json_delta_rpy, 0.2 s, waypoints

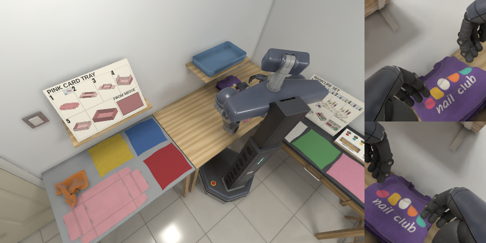R 461 -289 139, 21 30 -93, 79 50 34, 46, tips 15 17 125, 21 77 126, 4 78 125, -13 77 122, -28 79 109. L 420 -165 139, 35 -12 -93, -94 -7 -34, 45, tips 15 -17 124, 21 -77 125, 4 -77 125, -13 -77 122, -28 -79 109. Base. Camera -489 648 1225, 55 -18 -81, -28 -96 2

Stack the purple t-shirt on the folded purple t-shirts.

{"right": {"position": {"x": 10.6, "y": 3.7, "z": -7.9}, "rotation": {"roll": -0.2, "pitch": 0.6, "yaw": 0.1}, "grip": 0.40, "thumb": {"thumb_x": -0.1, "thumb_y": 4.3, "thumb_z": 0.0}, "index": {"index_x": 0.0, "index_y": -4.6, "index_z": 0.0}, "middle": {"middle_x": 0.0, "middle_y": -4.5, "middle_z": 0.0}, "ring": {"ring_x": 0.0, "ring_y": -4.2, "ring_z": 0.0}, "little": {"little_x": 0.6, "little_y": -2.6, "little_z": 0.0}}, "left": {"position": {"x": 10.6, "y": 3.3, "z": -7.9}, "rotation": {"roll": 0.2, "pitch": 0.8, "yaw": 0.3}, "grip": 0.42, "thumb": {"thumb_x": -0.1, "thumb_y": -2.7, "thumb_z": 0.0}, "index": {"index_x": 0.0, "index_y": 1.3, "index_z": 0.0}, "middle": {"middle_x": 0.0, "middle_y": 1.8, "middle_z": 0.0}, "ring": {"ring_x": 0.0, "ring_y": 4.1, "ring_z": 0.0}, "little": {"little_x": 0.0, "little_y": 4.1, "little_z": 0.0}}, "base": {"forward": 0.0, "left": -0.1, "turn_left": 0.0}}
